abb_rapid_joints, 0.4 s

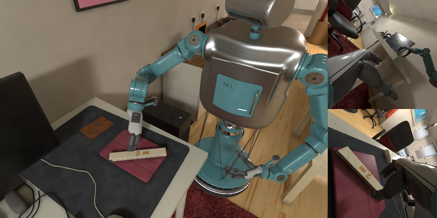R joints 45 46 -29 110 46 -72 -8, 573 -268 825, 20 -20 -96, 77 64 3, 58, tips 15 10 125, 21 83 125, 4 84 125. L joints 1 33 -45 74 -4 57 113, 293 97 660, -8 -98 17, -100 9 2, 96, tips 15 12 123, 21 -106 124, 4 -106 125. Torso joints 203. Camera 928 135 1432, -63 -44 -64, -57 82 0
T_ROB_R: MoveAbsJ [44.9,46.1,-29.0,110.4,45.8,-71.5,-7.9], vmax, fine, tool0;
T_ROB_R: g_MoveTo 58.2;
T_ROB_R: Set_thumb [15.2,10.1,124.7];
T_ROB_R: Set_index [20.7,83.0,125.4];
T_ROB_R: Set_middle [4.2,83.8,125.4];
T_ROB_L: MoveAbsJ [0.9,33.4,-45.1,73.6,-3.6,57.3,112.5], vmax, fine, tool0;
T_ROB_L: g_MoveTo 96.0;
T_ROB_L: Set_thumb [15.1,11.9,123.1];
T_ROB_L: Set_index [21.2,-105.6,124.3];
T_ROB_L: Set_middle [4.1,-106.1,125.3];
Set_torso [202.6];

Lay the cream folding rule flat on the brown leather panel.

T_ROB_R: MoveAbsJ [46.3,45.1,-30.4,109.9,46.0,-72.5,-9.5], vmax, fine, tool0;
T_ROB_R: Set_thumb [15.3,9.8,124.7];
T_ROB_R: Set_index [20.7,83.2,125.4];
T_ROB_R: Set_middle [4.2,83.7,125.3];
